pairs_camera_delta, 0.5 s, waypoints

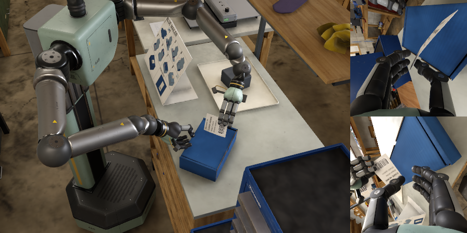R 56 88 1424, 69 24 68, -61 71 36, 15, tips 0 -17 145, 23 16 146, 0 16 147, -23 16 147. L 210 24 1436, -30 95 -4, 21 11 97, 6, tips 0 20 145, 23 -5 147, 0 -4 147, -23 -7 146. Base. Camera 1225, -1 -70 -72

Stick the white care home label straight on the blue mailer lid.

R: position x=+1 y=+1 z=+0 rotation rx=+0.0 ry=-0.2 rz=-0.1 grip=+1 thumb thumb_x=+0 thumb_y=+0 thumb_z=+0 index index_x=+0 index_y=+0 index_z=+1 middle middle_x=+0 middle_y=+0 middle_z=+0 ring ring_x=+0 ring_y=+0 ring_z=+0 | L: position x=-50 y=+22 z=-28 rotation rx=-12.2 ry=+17.0 rz=-3.7 grip=-6 thumb thumb_x=+0 thumb_y=-9 thumb_z=-3 index index_x=+0 index_y=+4 index_z=-2 middle middle_x=+0 middle_y=+6 middle_z=-2 ring ring_x=+0 ring_y=+3 ring_z=-1 | base forward=+0 left=+0 turn_left=+0.0
